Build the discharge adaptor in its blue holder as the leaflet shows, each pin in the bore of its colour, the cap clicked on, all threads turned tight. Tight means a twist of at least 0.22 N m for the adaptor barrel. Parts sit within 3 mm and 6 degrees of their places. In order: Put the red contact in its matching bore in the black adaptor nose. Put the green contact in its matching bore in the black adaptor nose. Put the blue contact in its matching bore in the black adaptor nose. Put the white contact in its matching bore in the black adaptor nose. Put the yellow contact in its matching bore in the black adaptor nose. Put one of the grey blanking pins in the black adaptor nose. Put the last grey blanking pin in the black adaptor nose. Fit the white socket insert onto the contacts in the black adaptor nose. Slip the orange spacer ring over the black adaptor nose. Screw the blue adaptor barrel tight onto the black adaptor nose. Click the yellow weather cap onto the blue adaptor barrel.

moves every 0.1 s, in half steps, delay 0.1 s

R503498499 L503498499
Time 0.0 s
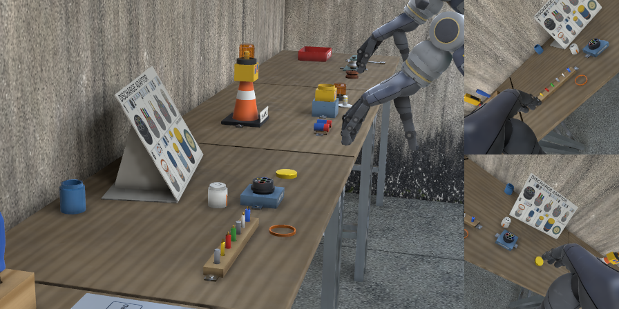C516 R591571705500600500408500539096t515488623i521606624m504606625r487607622l472604602e668558740 L569586598500600500592500461096t515512623i521394624m504394625r487393622l472396602e628587542

B503499500
B510498499
B519496498
B528493496
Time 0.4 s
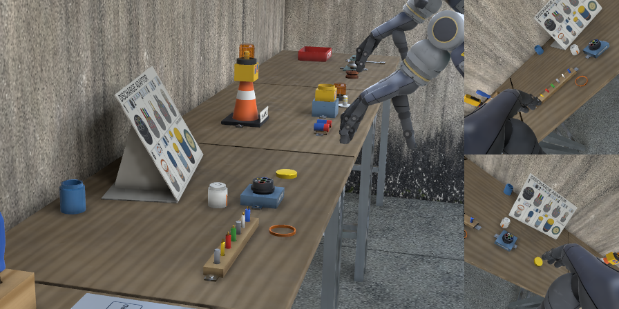C516 R590570706500600500408500539096t515488623i521606624m504606625r487607622l472604602e666558741 L568585599500600500592500461096t515512623i521394624m504394625r487393622l472396602e627587543

B536491495
B543489495
B548488495
B551488494
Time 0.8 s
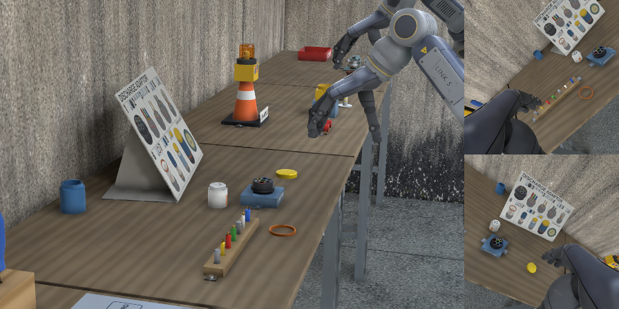C516 R576571719500600500408500540096t515488623i521606624m504606625r487607622l472604602e655558751 L553586612500600500592500460096t515512623i521394624m504394625r487393622l472396602e613587554

B551488494
B551488494
R505498498 B549488494
B545489495
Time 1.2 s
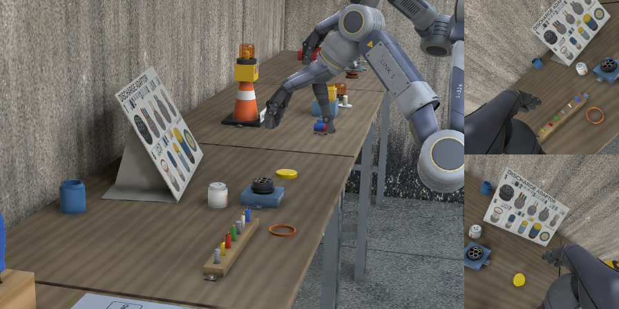C516 R559571735500600500409500542096t515488623i521606624m504606625r487607622l472604602e639558765 L533586628501600500591499458096t515512623i521394624m504394625r487393622l472396602e593587569

B539491496
B532492496
B524494497
B515497498
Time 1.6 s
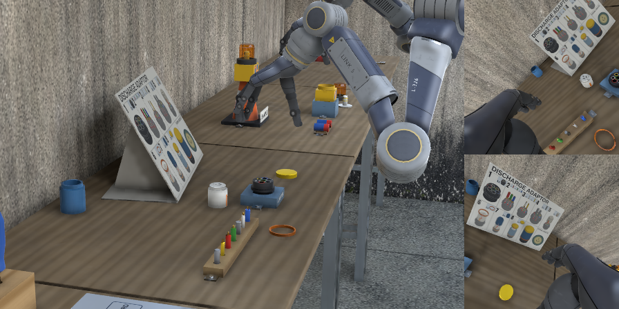C516 R547571747500600500410500543096t515488623i521606624m504606625r487607622l472604602e626558777 L520586641501600500590499457096t515512623i521394624m504394625r487393622l472396602e577587581

L506498496
hold
hold
hold
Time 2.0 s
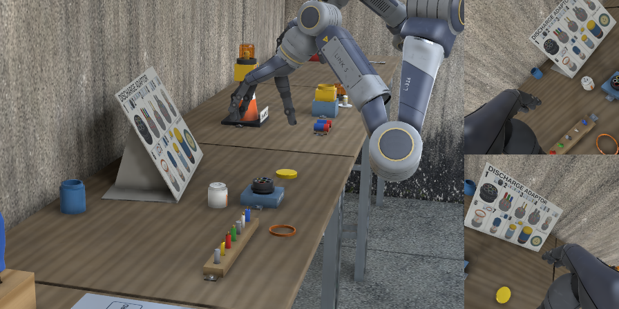C516 R546571748500600500410500543096t515488623i521606624m504606625r487607622l472604602e624558779 L518585642500600500590500457096t515512623i521394624m504394625r487393622l472396602e574587584

hold
hold
hold
hold
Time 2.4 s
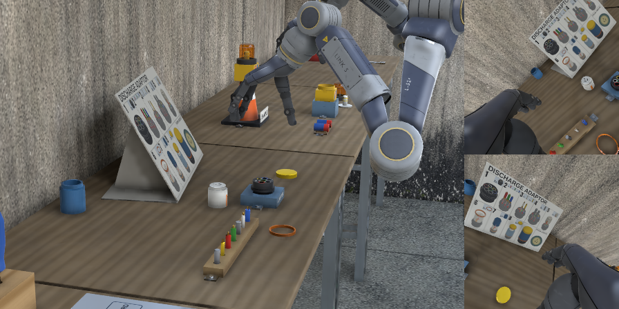C516 R545571749500600500410500543096t515488623i521606624m504606625r487607622l472604602e624558779 L518586642501600500590499457096t515512623i521394624m504394625r487393622l472396602e574587584

hold
hold
Li499500500m500507500r500502500
Li497500500m500533494r500520501l501508504
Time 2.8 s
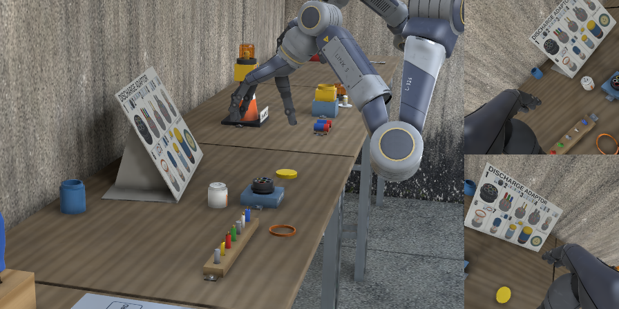C516 R546571748500600500410500543096t515488623i521606624m504606625r487607622l472604602e624558779 L518586642500600500590500457096t515512623i521394624m504394625r487393622l472396602e574587584

R500500500 Li495500500m501555473r501551487l503537506
Li495500500m502551457r502562458l507561486
Lm502528461r502542447l506553460
Lr502515462l505527456
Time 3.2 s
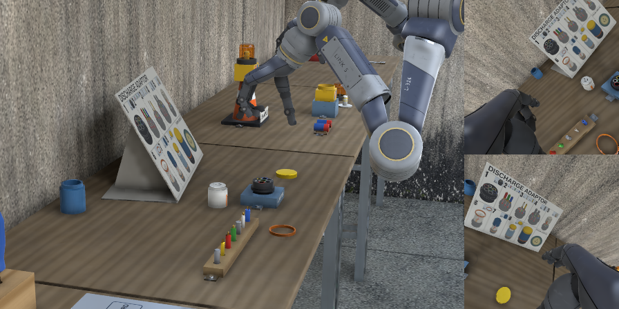C516 R545571749500600500410500543096t515488623i521606624m504606625r487607622l472604602e624558779 L518586642501600500590499457073t515512623i516395624m505453591r489455595l476448600e574587584

Lm500503492r501501486l501504474
Lm500500494l500500491
Lr500500498
Ll500500498
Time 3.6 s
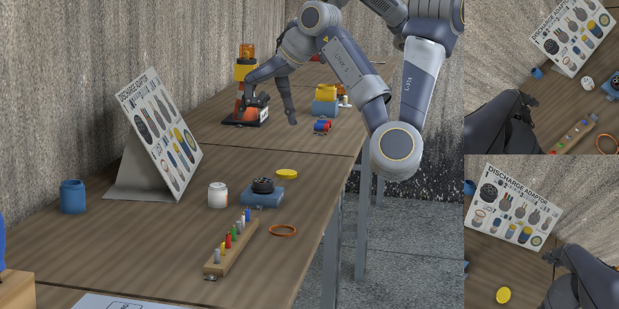C516 R545571749500600500410500543096t515488623i521606624m504606625r487607622l472604602e624558779 L518586642500600500590500457072t515512623i515395624m506457576r490460570l479462563e574587584

Lr500500498l500500498
Lr500500498
Ll500500498
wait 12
L501502498t500499500i500502501
L495514491500494500500t500491502i500515502
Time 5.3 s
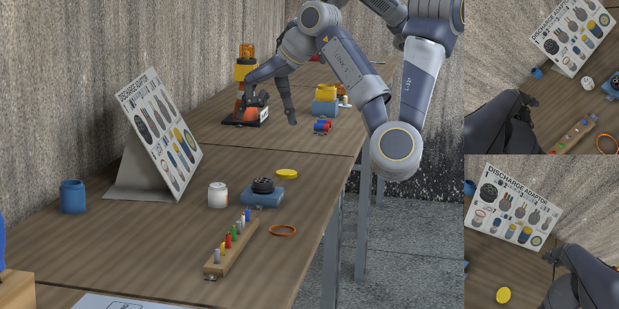C516 R545571749500600500410500543096t515488623i521606624m504606625r487607622l472604602e624558779 L518586642501600500590500457072t515512623i515395624m506456574r490460566l479461560e574587584

L490532483500488500500t500488501i500517501
L482552474500480500500t500485501i500513500
L477564465500470500500t500489500i500510500
L475566464499464502500t500489500i500513500e560530539
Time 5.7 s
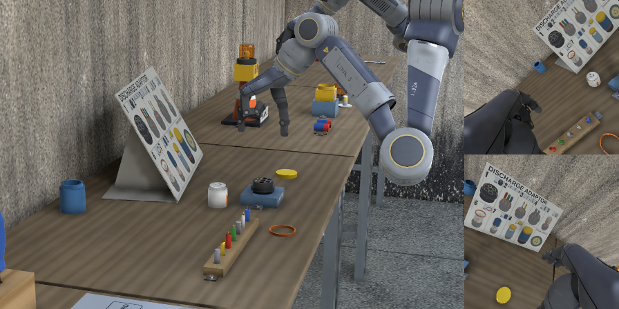C516 R545571749500600500410500543096t515488623i521606624m504606625r487607622l472604602e624558779 L515593639501600500594499465051t515500625i515411625m506456574r490460566l479461560e581591587

L476562467499464502500t500488500i500512500e551524540
L478560468499464502500t500489500i500512500e541520542
L478558470499462502500t500490500i500512500e534516544
L478558470500462500500t500491500i500510500
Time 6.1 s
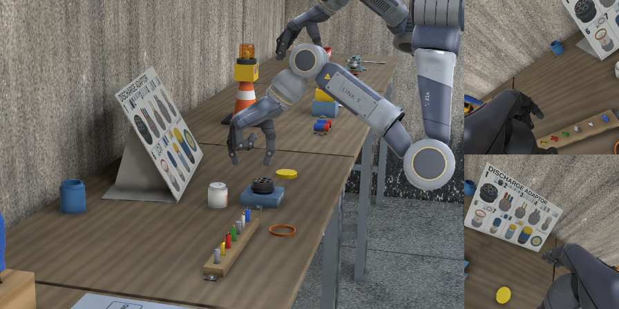C516 R545571749500600500410500543096t515488623i521606624m504606625r487607622l472604602e624558779 L510607631500600500600500492030t515486625i515425625m506456574r490460566l479461560e593597596

L480558469500464500500t500491500i500506500
L478562468499464502500t500493500i500501500
L478566468499464502500t501489497i502513496m500500499r500499499l500499499
L479570470499466502500t500497500i500501500m500500501r500499500l500499500
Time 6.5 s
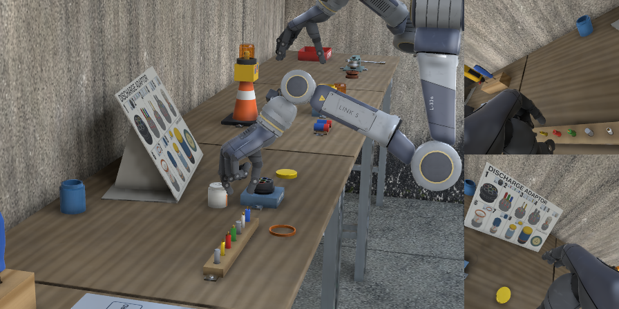C516 R545571749500600500410500543096t515488623i521606624m504606625r487607622l472604602e624558779 L504621625500600500598500521015t515476625i515434626m506456574r490460566l479461560e598600605

L482570476499472502500t500493498i500506498m500500499r500500499l500500499
L491558486500484500500t501483495i502514495m500500497r500500497l501500498
L498542493500492500500t500499500i500501500m500501500r500501500l501500500
L503532499t499506502i498491503m500500502r500500501e509504525
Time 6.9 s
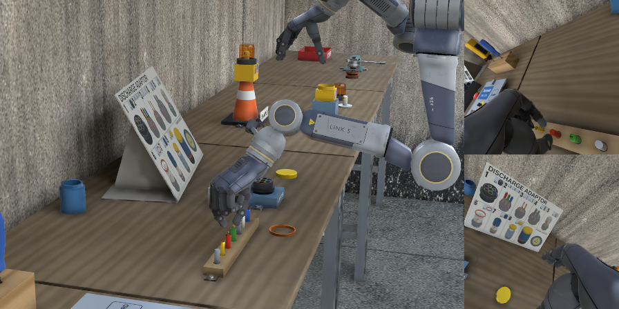C516 R545571749500600500410500543096t515488623i521606624m504606625r487607622l472604602e624558779 L500636620500600500592500540000t516465622i516444623m506456573r490460565l478461559e599600609

L503528499i498488504m500500502e510504530
L503516499
Li500498500
hold
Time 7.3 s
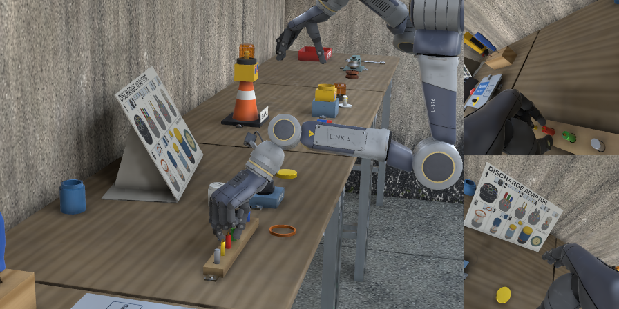C516 R545571749500600500410500543096t515488623i521606624m504606625r487607622l472604602e624558779 L500642620500600500591500541009t515471624i515437626m506456574r490460566l479461559e601601614

hold
hold
hold
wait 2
L505498498
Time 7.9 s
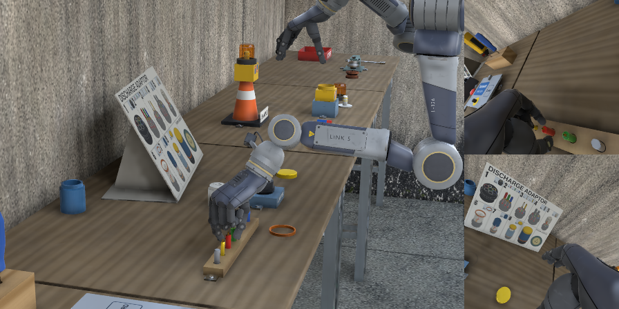C516 R545571749500600500410500543096t515488623i521606624m504606625r487607622l472604602e624558779 L500642619500600500591500542010t515471624i515436625m506456574r490460566l479461559e601601614

hold
hold
hold
L500502500t500495500i500504500
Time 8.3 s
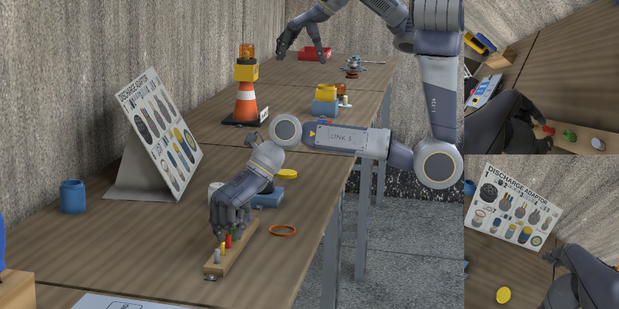C516 R545571749500600500410500543096t515488623i521606624m504606625r487607622l472604602e624558779 L500642619500600500591500542010t515471624i515436625m506456574r490460566l479461559e602601615

hold
Lt500495500i500505500
L502500501t500496500i500505500
Lt500496500i501505500
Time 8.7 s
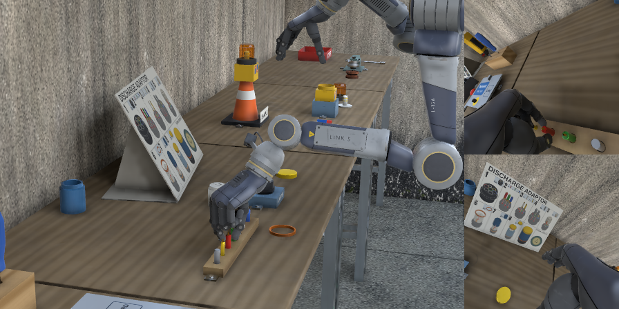C516 R545571749500600500410500543096t515488623i521606624m504606625r487607622l472604602e624558779 L500642619500600500591500541003t515467624i516440625m506457574r490460566l479461559e601601614

Lt500498500
Lt501496499i501504499
L503498499t501492497i501508497m500500497r500500498l500500498
L503484499t501489496i501511495r500500497
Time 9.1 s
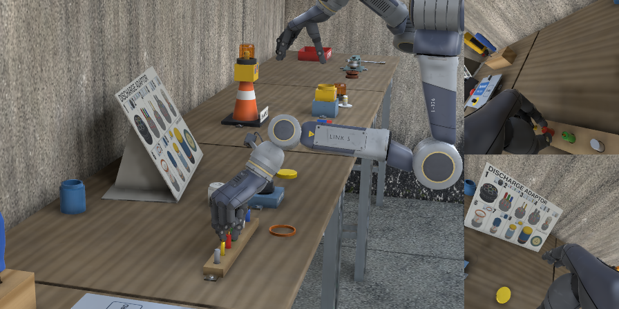C516 R545571749500600500410500543096t515488623i521606624m504606625r487607622l472604602e624558779 L500642620500600500591500542001t515465625i516442626m506457574r490460566l479461559e601601614

L503464499m500500497l501500497
L503438499t501488496i502511496m500500497r500500497
L505424509m500500497r500500497l501500498
L512440541m500500497l500500498e466492461
